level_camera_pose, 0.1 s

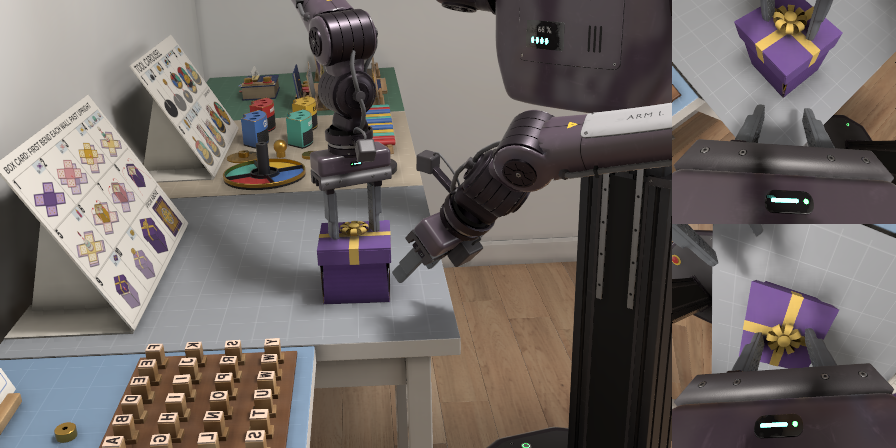R -1 463 1148, 0 100 0, -94 0 -34, 55. L 84 492 1055, -45 74 50, 74 0 67, 50. Base. Camera 568, -2 37 93, 100 6 0
R500616537500600500406500466055 L521623514455574550574500567050 B500500500

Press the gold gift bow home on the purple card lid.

R500616537499600500406500466055
